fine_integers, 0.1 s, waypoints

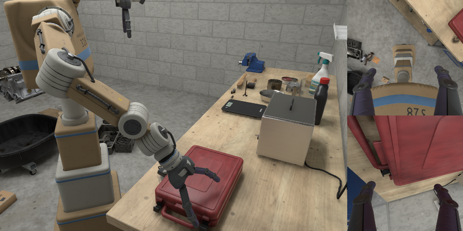R 386 -708 81, 56 -25 -79, 70 65 29, 126, tips 0 -75 146, 0 74 146. L 282 -35 445, 0 0 -100, 0 -100 0, 126, tips 0 75 146, 0 -74 147. Camera 149 -1197 609, 25 86 -44, 96 -29 -1
38642,-70776,8056,10894,22242,260,12610,0,-7506,14604,0,7390,14619,28219,-3478,44521,-31400,4,23,12610,0,7458,14601,0,-7407,14654

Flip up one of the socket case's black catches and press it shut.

38977,-71392,7223,10560,22353,226,12610,0,-7496,14609,0,7380,14627,28218,-3422,44527,-31405,1,15,12610,0,7458,14601,0,-7407,14654
